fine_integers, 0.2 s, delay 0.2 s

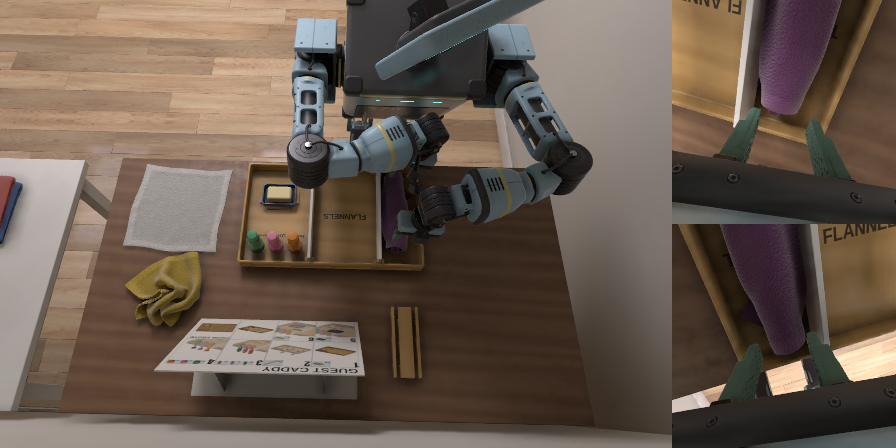R 291 3 104, -1 -18 -98, 1 -98 18, 50. L 491 9 107, 0 -17 -99, -1 99 -17, 50. Base. Camera 904 -180 1157, -39 0 -92, -3 100 1
29114,292,10350,29560,87,-112,4966,49070,891,10696,-154,31280,-2623,5043,0,0,0

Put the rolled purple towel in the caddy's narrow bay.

29062,222,9747,29558,218,-105,6366,48883,833,10089,-165,31334,-2717,7043,18,15,2
